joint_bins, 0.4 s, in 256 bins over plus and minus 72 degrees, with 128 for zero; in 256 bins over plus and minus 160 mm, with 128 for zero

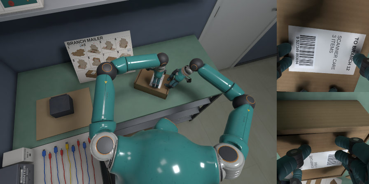R joints 75 48 -57 91 97 -72 -115, 496 -53 101, 0 48 -88, -98 17 9, 34, tips 0 -26 145, 12 25 146, -12 25 146. L joints 101 35 -85 82 94 -77 -122, 511 22 99, 10 -1 -99, 98 -17 10, 89, tips 0 53 145, 12 -52 146, -12 -53 147. Torso joints 485. Base. Camera -42 102 959, 46 4 -89, 11 -99 1

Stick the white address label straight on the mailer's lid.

128 128 128 128 128 128 128 71 128 127 129 128 128 128 128 128 128 127 129 128 131 126 130 130 179 128 128 128 128 128 128 128 128 128 128 128 128 128
